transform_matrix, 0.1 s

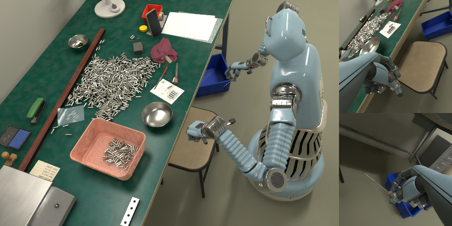R 422 -299 489, -8 25 -97, 94 -31 -16, 9, tips 16 78 126, 25 104 127, 7 103 127, -9 65 58, -22 62 51. L 429 360 800, -26 15 -95, -83 47 30, 34, tips 16 -64 127, 26 -115 127, 7 -114 127, -9 -63 72, -20 -61 62. Camera 213 1018 1996, 28 -51 -81, -93 -35 -10
right matrix: 0.338 0.937 -0.083 0.422 0.918 -0.309 0.247 -0.299 0.206 -0.160 -0.966 0.489; gripper: 0.009; thumb: 0.016 0.078 0.126; index: 0.025 0.104 0.127; middle: 0.007 0.103 0.127; ring: -0.009 0.065 0.058; little: -0.022 0.062 0.051
left matrix: -0.499 -0.828 -0.255 0.429 -0.867 0.475 0.154 0.360 -0.006 0.298 -0.954 0.800; gripper: 0.034; thumb: 0.016 -0.064 0.127; index: 0.026 -0.115 0.127; middle: 0.007 -0.114 0.127; ring: -0.009 -0.063 0.072; little: -0.020 -0.061 0.062

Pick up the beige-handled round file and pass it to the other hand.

right matrix: 0.338 0.937 -0.086 0.422 0.919 -0.309 0.246 -0.300 0.204 -0.162 -0.966 0.507; gripper: 0.000; thumb: 0.017 0.084 0.124; index: 0.025 0.099 0.126; middle: 0.006 0.098 0.126; ring: -0.010 0.065 0.058; little: -0.021 0.062 0.051
left matrix: -0.499 -0.829 -0.253 0.429 -0.867 0.475 0.154 0.360 -0.008 0.296 -0.955 0.819; gripper: 0.033; thumb: 0.016 -0.063 0.126
